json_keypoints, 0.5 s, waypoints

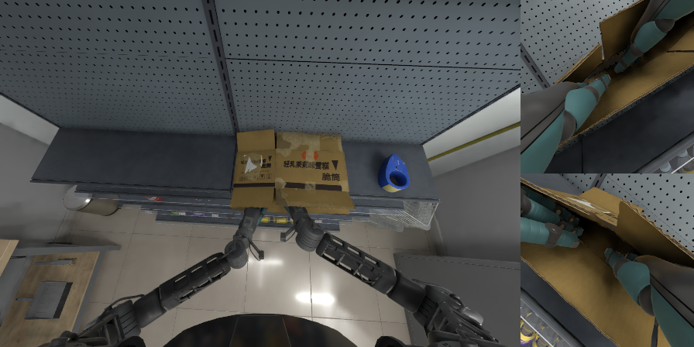R 366 -124 1127, 17 2 -98, 97 15 17, 31, tips 55 104 74, 27 146 94, 4 155 100, -18 145 97. L 339 5 1115, 39 -22 -90, -89 17 -43, 28, tips 56 -104 74, 26 -141 100, 4 -153 102, -18 -142 101. Base. Head 0 69. Camera 216 0 1899, 36 0 -93, 0 -100 0
{"right": {"points": [345.4, -126.6, 1245.3, 341.1, -127.7, 1122.6, 391.1, -120.1, 1131.6], "thumb": [55.3, 103.8, 74.3], "index": [27.1, 145.7, 94.3], "middle": [4.3, 154.7, 100.1], "ring": [-17.5, 144.8, 97.2]}, "left": {"points": [292.7, 31.6, 1222.4, 317.5, 8.9, 1104.7, 360.4, 0.5, 1125.3], "thumb": [56.0, -103.8, 74.3], "index": [26.3, -140.8, 100.4], "middle": [4.0, -153.4, 102.1], "ring": [-17.7, -142.2, 101.1]}, "base": [0.0, 0.0, 0.000], "head": [0.000, 1.201]}

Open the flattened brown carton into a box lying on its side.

{"right": {"points": [345.4, -126.9, 1241.7, 341.0, -127.9, 1119.5, 386.7, -120.9, 1126.7], "index": [27.1, 143.8, 96.3], "middle": [5.4, 146.7, 109.1], "ring": [-16.8, 143.9, 99.0]}, "left": {"points": [331.9, 39.9, 1251.8, 352.2, -1.3, 1138.4, 396.5, -3.5, 1157.3], "index": [26.6, -143.6, 96.6], "middle": [4.8, -153.1, 101.9], "ring": [-17.2, -144.9, 97.1]}, "base": [0.1, 0.1, 0.000], "head": [0.001, 1.200]}
